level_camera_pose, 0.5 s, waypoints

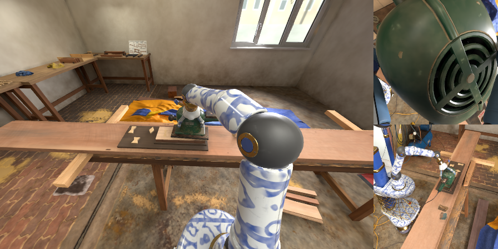R 27 432 574, 4 87 49, 89 -26 39, 139, tips 0 -79 146, 72 43 143, -61 33 148. Base. Head 1 39. Camera 660, 0 63 77, 100 0 0
R507608393504587549589474539139t500500500i500500500m500500500 B500500500 E500500

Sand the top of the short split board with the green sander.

R509608393503586551589474538125t496535504i445461503m549488496 B500501502 E499500
